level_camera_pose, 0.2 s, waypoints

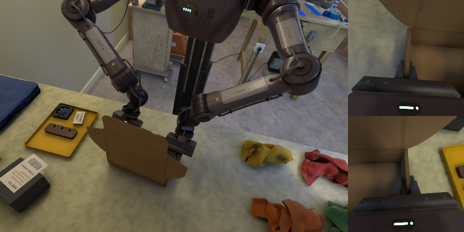R -134 699 463, -30 82 -48, -93 -13 35, 20. L 81 711 385, -20 84 -51, -93 0 36, 9. Base. Camera 741, 9 74 67, 99 -12 0
R466675366470582452407487535020 L520678346480584449407500536009 B500500500

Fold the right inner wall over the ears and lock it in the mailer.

R465676366464582455409479535013 L521680347480584449407500536000
